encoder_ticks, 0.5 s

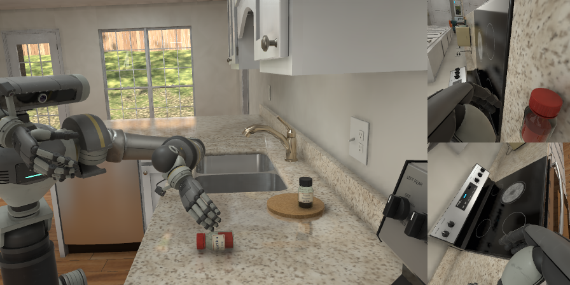R joints 111 39 -47 143 -121 93 -15, 529 -6 296, 37 90 -23, 80 -43 -42, 81, tips 13 -10 103, 18 89 104, 3 90 105, -11 90 102, -24 88 86. L joints 83 69 -55 133 36 -70 2, 637 264 83, 52 51 -69, -70 72 0, 63, tips 13 -2 105, 18 -77 106, 3 -77 106, -10 -77 102, -23 -78 90. Torso joints 161. Camera 1205 -276 446, -70 68 -21, 71 71 -4
3308,2486,1508,3678,672,3104,1883,81,13,-10,103,18,89,104,3,90,105,-11,90,102,-24,88,86,2992,2835,1420,3560,2453,1248,2071,63,13,-2,105,18,-77,106,3,-77,106,-10,-77,102,-23,-78,90,161

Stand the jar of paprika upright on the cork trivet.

3309,2486,1508,3678,672,3104,1883,81,13,-10,103,18,89,104,3,90,105,-11,90,102,-24,88,86,2910,2842,1393,3522,2358,1333,2097,51,13,-12,105,18,-73,106,3,-73,106,-10,-74,102,-23,-75,91,161
